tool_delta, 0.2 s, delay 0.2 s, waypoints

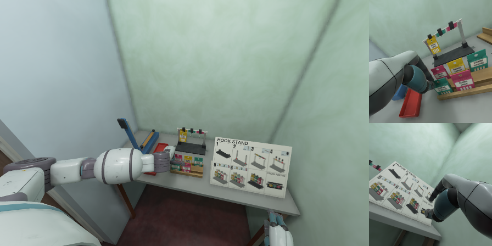R 357 620 228, 35 51 79, 20 -86 47, 15, tips 21 33 153, 23 83 154, 8 54 93. L -80 635 553, 5 97 24, 4 24 -97, 0, tips 22 -47 154, 25 -67 156, 8 -54 93. Base. Head 23 32. Camera 743, 0 53 85, 100 0 0

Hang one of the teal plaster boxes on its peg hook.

R500500500500500500500t500500500i499500500m500500499 L501496482500501500500t502483494i503520493m500500493 B500500500 E499500
